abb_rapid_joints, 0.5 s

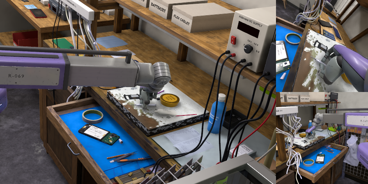R joints -30 85 211 35 -83 -82, 583 439 128, -5 -5 -100, -34 94 -3, 0, tips 17 37 104, 19 57 104, 7 33 70, -8 29 65, -17 31 57. Torso joints 556. Camera 773 -900 934, -14 87 -48, 97 21 10
MoveAbsJ [-30.4,84.9,211.1,35.5,-82.7,-82.3], vmax, fine, tool0;
g_MoveTo 0.0;
Set_thumb [17.4,37.4,104.3];
Set_index [19.2,56.7,103.5];
Set_middle [6.7,32.6,70.1];
Set_ring [-7.5,28.9,64.6];
Set_little [-16.9,31.2,56.7];
Set_torso [555.7];

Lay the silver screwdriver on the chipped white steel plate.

Set_thumb [17.5,30.2,104.3];
Set_index [18.4,62.7,104.6];
Set_middle [6.7,32.6,71.1];
Set_ring [-7.4,28.9,65.9];
Set_little [-16.5,31.3,57.3];
